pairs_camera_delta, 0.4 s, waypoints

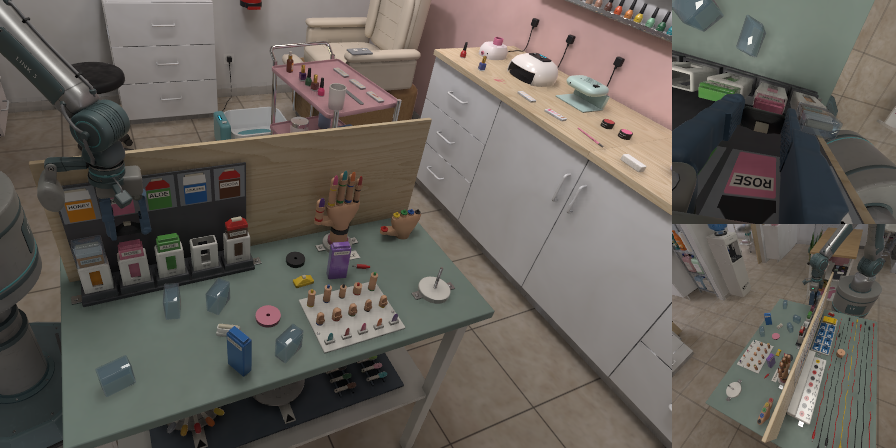R -466 15 996, -17 77 61, -90 13 -42, 49. Base. Camera 878, 12 -77 -63

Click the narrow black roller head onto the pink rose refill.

position x=-7 y=+17 z=+11 rotation rx=-0.2 ry=-0.3 rz=-0.4 grip=-9 | base forward=+0 left=+0 turn_left=+0.0
